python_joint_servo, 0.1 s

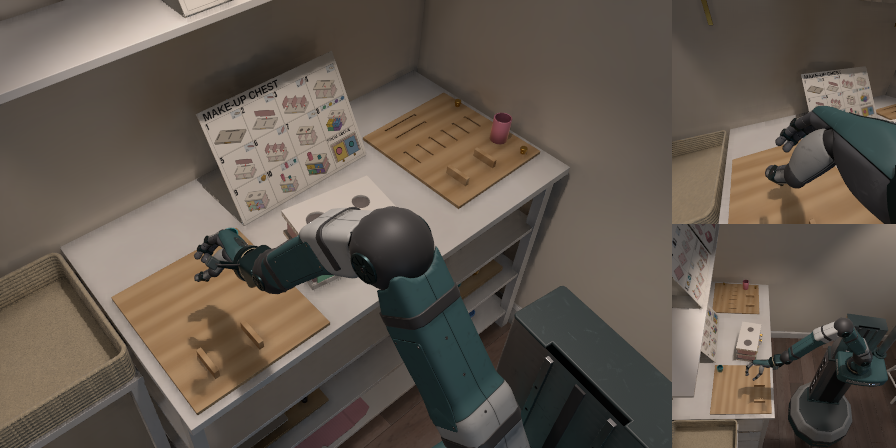R joints 80 32 111 -21 56, 209 -631 1013, 58 -40 -71, -52 -85 6, 32, tips 15 23 124, 23 70 125, 7 70 125. Torso joints 653. Base. Camera 424 184 1980, -37 -58 -73, -84 54 0
arm.servo_j([1.395, 0.554, 1.943, -0.365, 0.973])
arm.gripper.move(0.032)
arm.move_thumb(0.015, 0.023, 0.124)
arm.move_index(0.023, 0.070, 0.125)
arm.move_middle(0.007, 0.070, 0.125)
torso.move(0.653)
base.move(0.000, 0.000, 0.000)

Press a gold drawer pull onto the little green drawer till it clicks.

arm.servo_j([1.399, 0.554, 1.942, -0.365, 0.972])
base.move(-0.004, 0.000, 0.004)
